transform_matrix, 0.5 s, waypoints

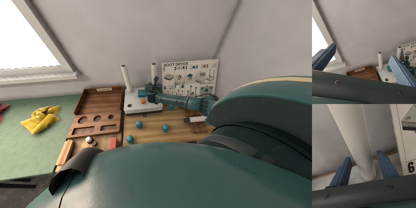R 623 -350 915, 79 -52 -32, -55 -83 0, 52. L 424 144 1418, 80 -57 -18, -59 -71 -38, 110. Base. Head -32 50. Camera 95 -40 1418, 54 -33 -77, -52 -85 0
right matrix: 0.270 -0.553 0.788 0.623 -0.178 -0.833 -0.524 -0.350 0.946 0.001 -0.323 0.915; gripper: 0.052
left matrix: -0.090 -0.590 0.802 0.424 -0.412 -0.712 -0.569 0.144 0.907 -0.381 -0.179 1.418; gripper: 0.110
base: 0.000 0.000 0.000
head: -0.552 0.880

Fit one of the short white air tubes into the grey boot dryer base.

right matrix: 0.280 -0.560 0.780 0.603 -0.192 -0.828 -0.526 -0.339 0.941 -0.003 -0.339 0.921
